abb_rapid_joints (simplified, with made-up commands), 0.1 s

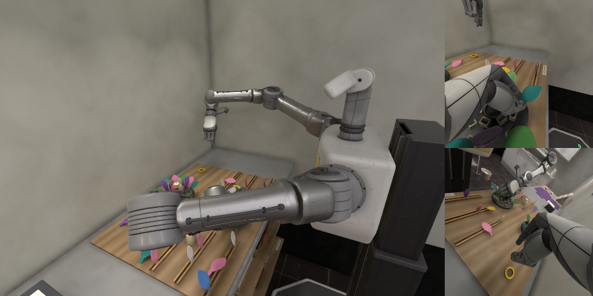R joints 97 56 -89 63 145 -85 -85, 695 -259 201, 0 0 -100, -33 94 0, 10, tips 15 32 134, 16 68 135, 7 48 80, -11 44 71. L joints 81 62 -114 133 6 -2 107, 378 10 59, -47 -41 -78, -57 82 -8, 0, tips 16 -38 135, 17 -62 136, 7 -47 73, -11 -45 64. Torso joints 629. Base. Camera 100 726 641, 44 -81 -38, -88 -47 -3
T_ROB_R: MoveAbsJ [96.9,55.8,-89.1,63.5,144.6,-85.5,-85.0], v10, fine, tool0;
T_ROB_R: g_MoveTo 9.7;
T_ROB_R: Set_thumb [15.5,32.1,134.4];
T_ROB_R: Set_index [16.3,68.4,135.5];
T_ROB_R: Set_middle [7.1,47.5,80.0];
T_ROB_R: Set_ring [-10.7,43.5,71.3];
T_ROB_L: MoveAbsJ [80.8,61.9,-113.8,133.2,5.6,-2.3,106.9], v10, fine, tool0;
T_ROB_L: g_MoveTo 0.5;
T_ROB_L: Set_thumb [16.4,-38.1,134.8];
T_ROB_L: Set_index [17.3,-62.1,136.3];
T_ROB_L: Set_middle [6.8,-47.4,73.2];
T_ROB_L: Set_ring [-11.0,-44.6,64.5];
Set_torso [629.3];
Set_base [0.0,0.0,0.0];

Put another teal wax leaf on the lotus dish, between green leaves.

T_ROB_R: Set_thumb [15.9,31.7,134.4];
T_ROB_R: Set_index [15.9,68.8,135.5];
T_ROB_R: Set_middle [7.0,47.4,80.0];
T_ROB_R: Set_ring [-10.6,43.5,71.4];
T_ROB_L: MoveAbsJ [80.2,61.7,-113.6,133.0,5.5,-2.4,106.6], v30, fine, tool0;
T_ROB_L: g_MoveTo 0.2;
T_ROB_L: Set_thumb [17.5,-44.5,133.0];
T_ROB_L: Set_index [18.4,-55.0,134.0];
T_ROB_L: Set_middle [6.7,-47.4,72.4];
T_ROB_L: Set_ring [-11.0,-44.6,64.4];
Set_base [0.1,0.0,0.0];
